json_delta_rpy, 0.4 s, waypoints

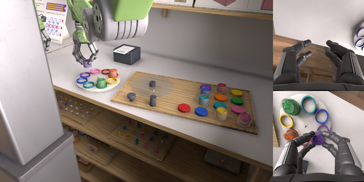R 411 276 893, 0 -1 -100, -39 92 -1, 17, tips 19 -16 145, 18 17 146, -18 17 146, -18 -17 146. L 328 496 935, 0 0 -100, 23 -97 0, 40, tips 18 28 147, 18 -28 147, -18 -28 146, -18 28 147. Base. Camera -256 -385 1277, 74 43 -52, 51 -86 1

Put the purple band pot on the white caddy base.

{"right": {"position": {"x": -6.1, "y": 18.0, "z": -28.2}, "rotation": {"roll": 0.9, "pitch": 0.0, "yaw": -1.5}, "grip": 0.02, "thumb": {"thumb_x": -0.8, "thumb_y": 10.0, "thumb_z": -4.0}, "index": {"index_x": 1.0, "index_y": -16.8, "index_z": -6.9}, "middle": {"middle_x": 1.0, "middle_y": -17.8, "middle_z": -7.0}, "ring": {"ring_x": 1.0, "ring_y": 17.4, "ring_z": -7.6}}, "left": {"position": {"x": 0.1, "y": -0.1, "z": 0.0}, "thumb": {"thumb_x": -0.1, "thumb_y": 0.2, "thumb_z": 0.3}, "index": {"index_x": 0.0, "index_y": 0.4, "index_z": -0.2}, "middle": {"middle_x": 0.0, "middle_y": -0.1, "middle_z": -0.1}, "ring": {"ring_x": 0.0, "ring_y": 0.6, "ring_z": 0.2}}, "base": {"forward": 0.1, "left": 0.1, "turn_left": 0.0}}
